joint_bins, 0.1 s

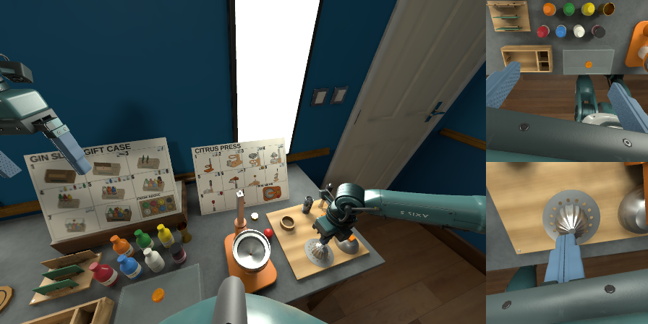R joints 78 65 -106 115 -107 68 -142, 372 -289 89, 0 1 -100, 29 -96 0, 0. L joints 128 69 -95 113 -65 112 -132, 349 320 443, 1 0 -100, 0 -100 0, 110. Torso joints 486. Base. Camera 116 -5 617, 80 -4 -60, -6 -100 0

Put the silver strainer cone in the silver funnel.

127 127 127 127 127 128 129 93 128 128 128 128 128 128 128 255 128 128 128 128
